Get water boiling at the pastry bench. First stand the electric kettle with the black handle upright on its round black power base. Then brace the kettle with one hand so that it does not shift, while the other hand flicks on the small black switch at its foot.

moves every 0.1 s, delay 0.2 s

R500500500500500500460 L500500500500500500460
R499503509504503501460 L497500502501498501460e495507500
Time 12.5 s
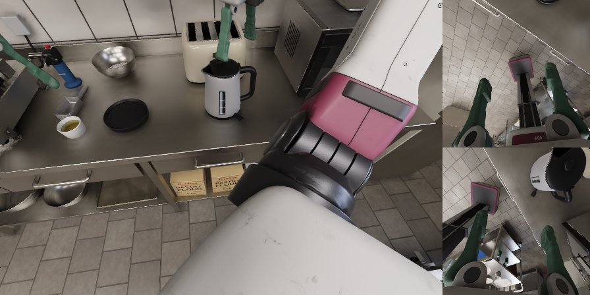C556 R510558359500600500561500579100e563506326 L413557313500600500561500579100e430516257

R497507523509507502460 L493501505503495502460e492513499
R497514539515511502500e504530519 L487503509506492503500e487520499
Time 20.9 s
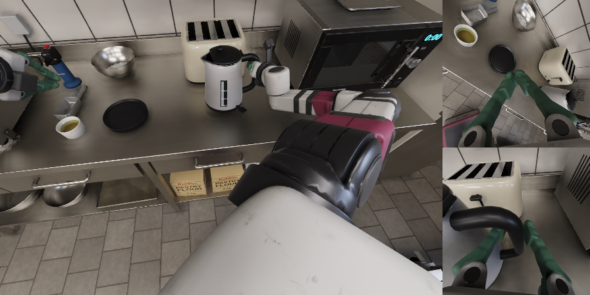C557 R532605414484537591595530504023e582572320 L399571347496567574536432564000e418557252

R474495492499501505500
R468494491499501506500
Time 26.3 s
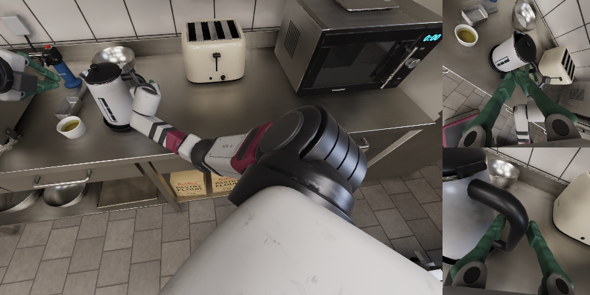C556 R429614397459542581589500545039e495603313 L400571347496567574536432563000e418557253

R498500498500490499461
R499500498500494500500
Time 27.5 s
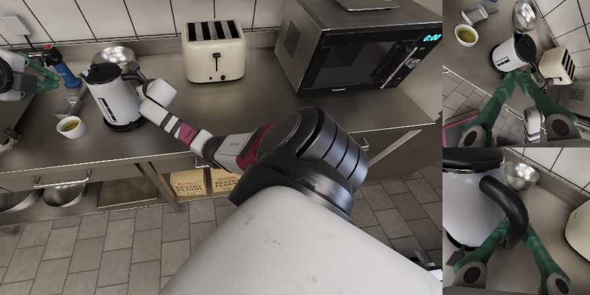C556 R428614397444544570578500562013e500604315 L399571347496567574536432564000e418557253

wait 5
R501499500 L501501500
Re501504501 L501504500e500505500
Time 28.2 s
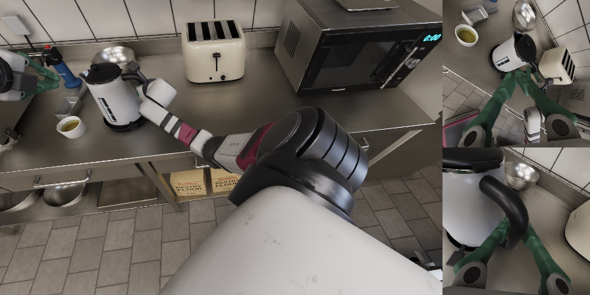C556 R428614397444544570578500562013e500604315 L399571347496567574536432564000e418557253

L500506500e500506500
Re500507502 L500507500e500508500
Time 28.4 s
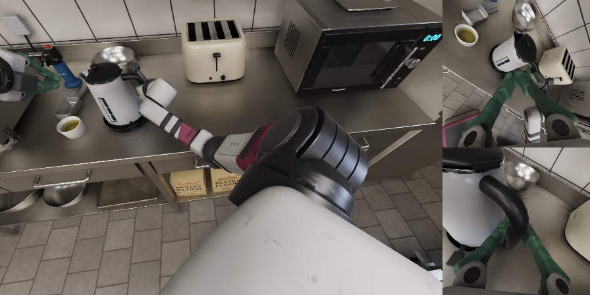C556 R428614397444544570578500562013e500603315 L400571347496567574536432564000e418557253

Re500508502 L501508499e500510500
Re500509503 L501510499e500512500
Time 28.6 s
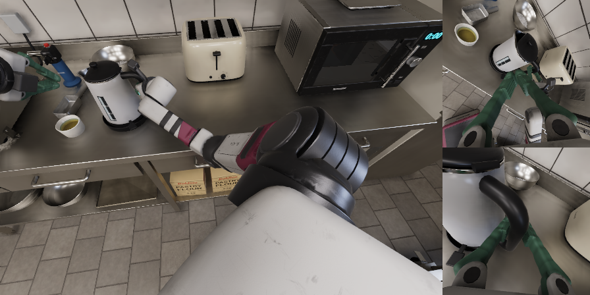C557 R428612396444544570578500562013e500603316 L400571347496567574536432563000e418557253

Re499510503 L501512500e500513500
Re499511504 L501514500e500514500
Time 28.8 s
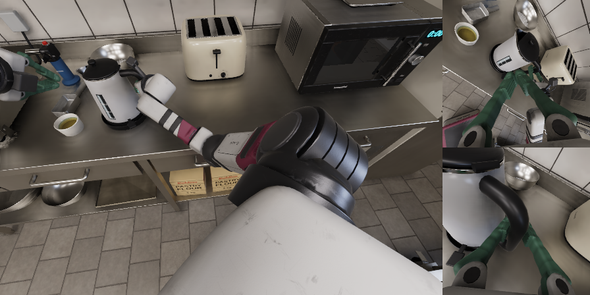C556 R428609397444544570578500562013e500602316 L400571347496567574536432564000e418557253

Re499512504 L501515500e500516500
Re498513505 L501516500e500518500
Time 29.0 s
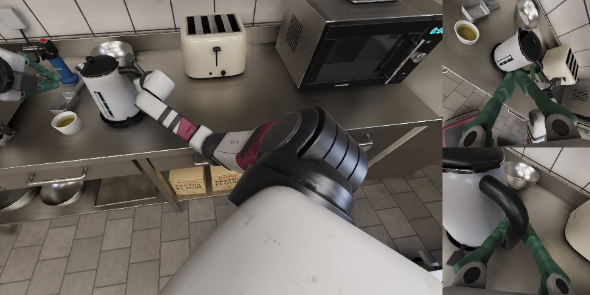C556 R428607397444544570578500562013e499602317 L400571347496567574536432563000e418557253

R501498500e498514505 L501518500e500519500
Re498514506 L501519500e500520500
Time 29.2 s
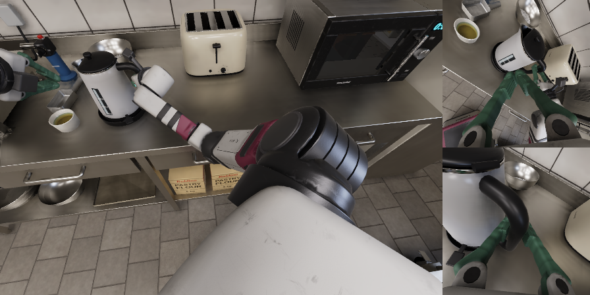C556 R428602396444544570578500562013e499601318 L400571347496567574536432563000e418557253

Re497514506 L501519499e500521500
Re497514506 L501520499e500521500
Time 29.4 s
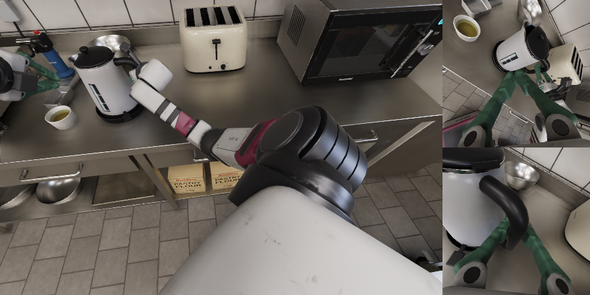C557 R428599396444545570578500562013e498599319 L400571347496567574536432563000e418556253

Re496513507 L500521499e500521500
Re496513507 L500521500e500522500
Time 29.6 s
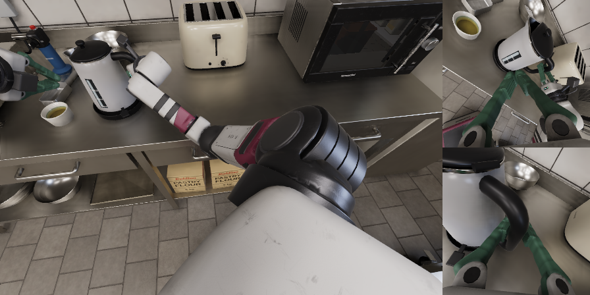C557 R428593396444545570578500562013e497598321 L400571347496567574536432564000e418557253

Re496513507 L501521500e500522500
Re496512507 L501521499e500523500
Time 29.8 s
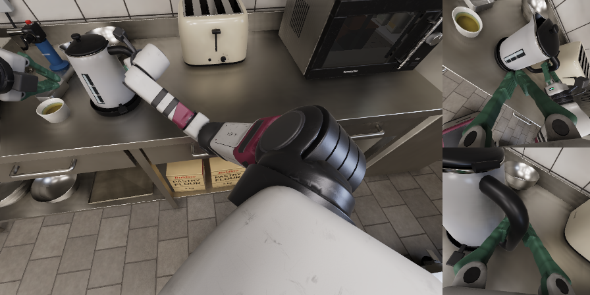C557 R428589396444545570578500562013e497596322 L400571347496567574536432564000e418556253

Re496511507 L501522499e500523500
Re496511507 L500522499e500522500
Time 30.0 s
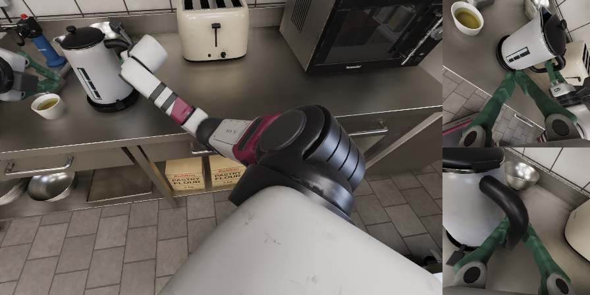C557 R428584396444545570578500563013e496594324 L400571347496567574536432564000e418556253

Re495511507 L501521500e500522500
Re495510507 L501520499e500521500
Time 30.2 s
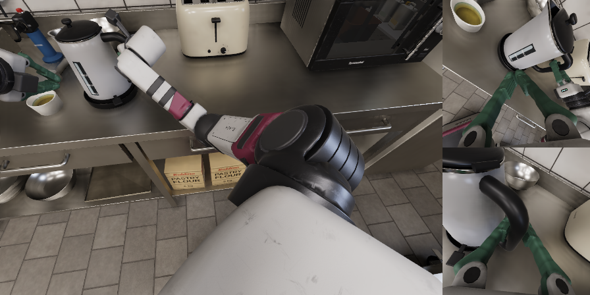C557 R428580396444545570578500563013e495592325 L400572347496567574536432564000e418557253

Re495510506 L501519499e500520500
R501499500e495509506 L500518499e500520500
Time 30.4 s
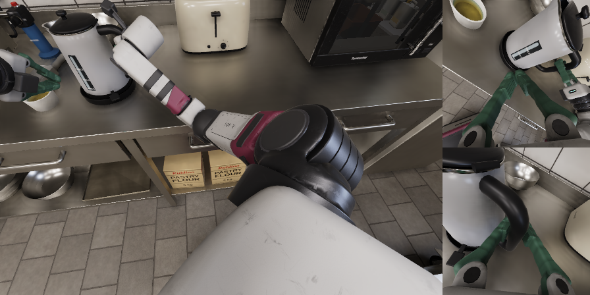C557 R428574396444545570578500563013e493589327 L400572347496567574536432564000e418558253

Re495508506 L500517499e500518500
Re496507505 L500516499e500517500
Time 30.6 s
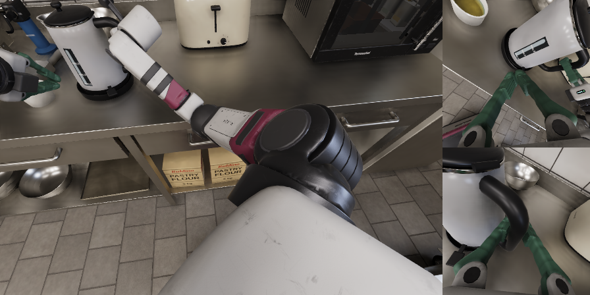C557 R428570396444544570578500563013e493587328 L400571347496567574536432564000e418556253

Re496506504 L501514500e500515500
Re496505503 L501513500e500514500
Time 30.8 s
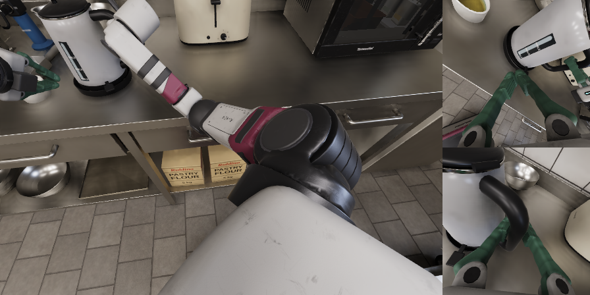C557 R428566397444544570578500563013e492584330 L399571347496567574536432564000e418556253

R500499500e497505503 L501511500e500513500
Re498504502 L501510499
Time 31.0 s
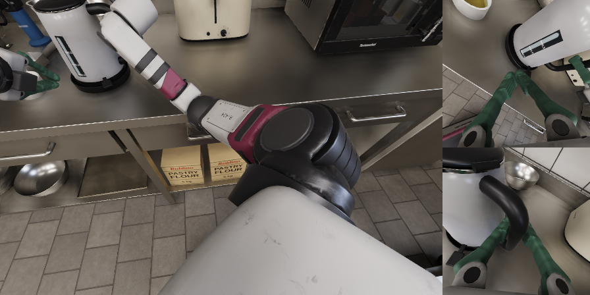C557 R428563397444544570578500563013e491582331 L400571347496567574536432564000e418556253

Re498503501 L500508499e500509500
L500507500
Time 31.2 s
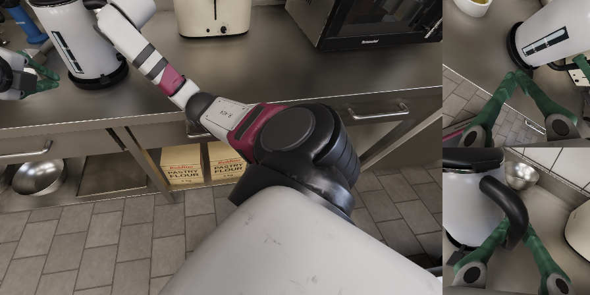C557 R428560397444544570578500563013e490581332 L400571347496567574536432563000e418557253

R500500499e499503500 L500505500e500505500
hold
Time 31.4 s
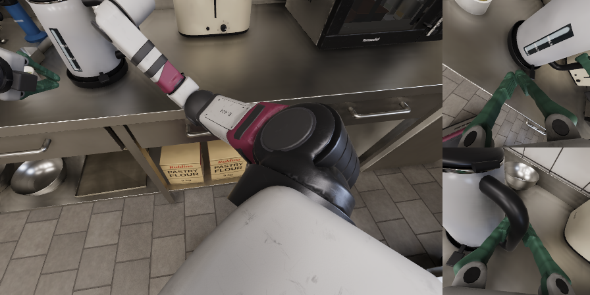C557 R428558397444544570578500563013e490580332 L399571347496567574536432564000e418557253

hold
hold
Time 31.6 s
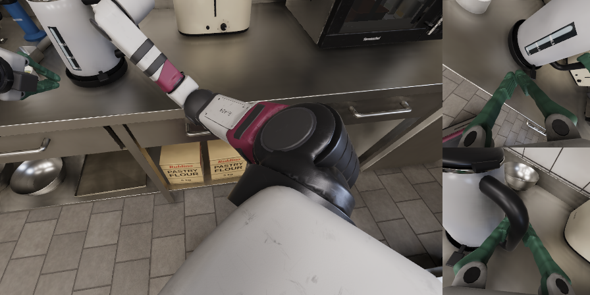C557 R428558397444544570578500563013e490579332 L400571347496567574536432564000e418557253

hold
L510502510508497495500
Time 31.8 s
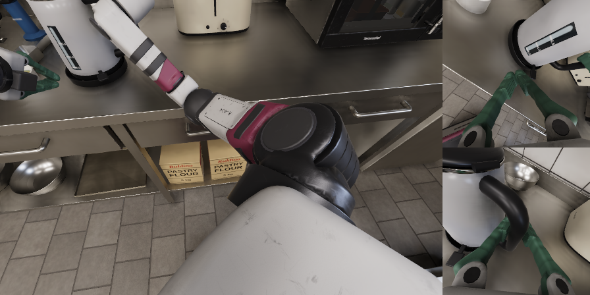C557 R428558397444544570578500563013e490579332 L399571347496567574536432563000e418557253

L521502522516494489500
L527502527521492485500
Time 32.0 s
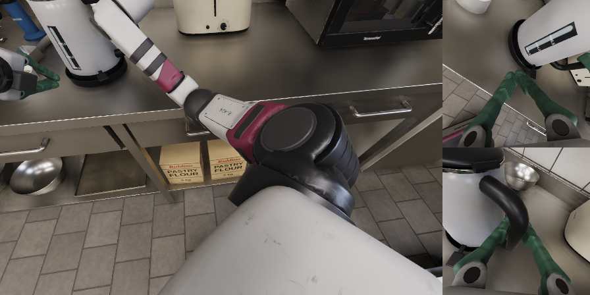C557 R428558397444544570578500563013e490579332 L400571348496566575535430563000e418557253

L528502527523491484500
L526502525522492485500
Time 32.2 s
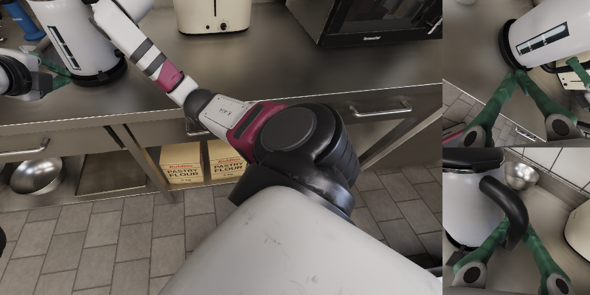C557 R428558397444544570578500562013e489579332 L407571355498551586521416551000e423566254

L522503522518493487500
L513509520511496492500
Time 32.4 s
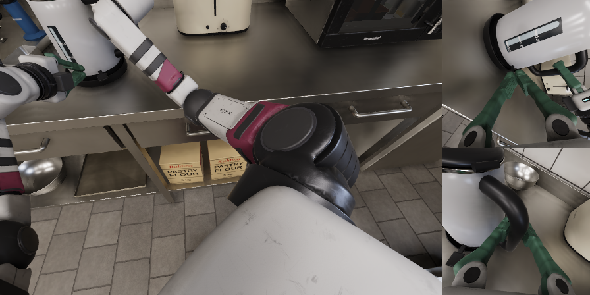C557 R428558397444544570578500562013e489579332 L412572360498540592510409540000e425569254

L505513517
L500513511
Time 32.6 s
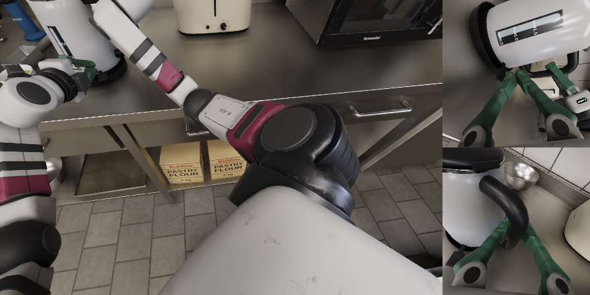C557 R428558397444544570578500562013e489579332 L416573364497530595500404530000e430573255

L498512505500499500500
L499512502
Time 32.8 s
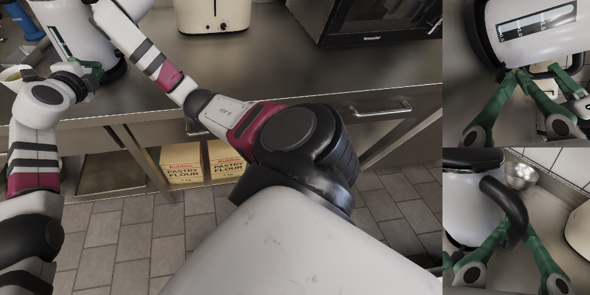C557 R428558396444544570578500562013e489579332 L416576368497528596499404528000e432571257

L500512500
L500511499
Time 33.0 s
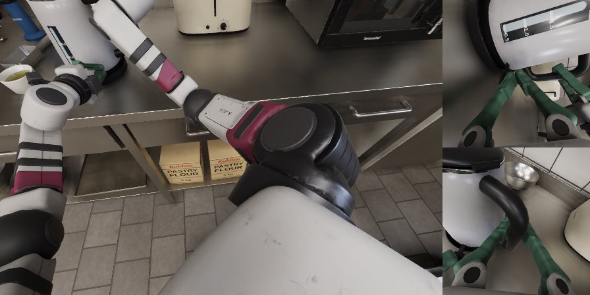C557 R428558397444544570578500562013e489579332 L416579369496528596499404528000e432570258

L499510499
L500506500
